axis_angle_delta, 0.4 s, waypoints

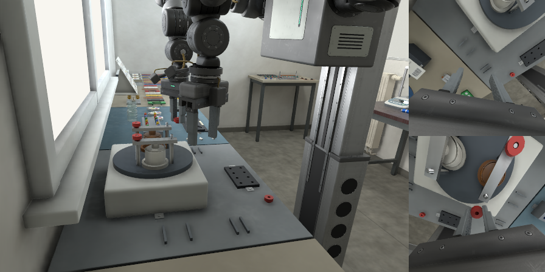R 445 -49 204, 0 0 -100, 65 -76 0, 24. L 425 244 246, 0 0 -100, -79 -62 0, 60. Base. Camera 554 829 454, -21 -92 -33, -98 21 4

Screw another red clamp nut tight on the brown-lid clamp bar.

right position: 3.2 -0.3 1.6; rotation: 0.00 0.01 1.00 11.6; gripper: 1.6
left position: -2.0 2.5 0.2; rotation: 0.02 0.03 1.00 13.3
base: 0.0 0.0 0.0
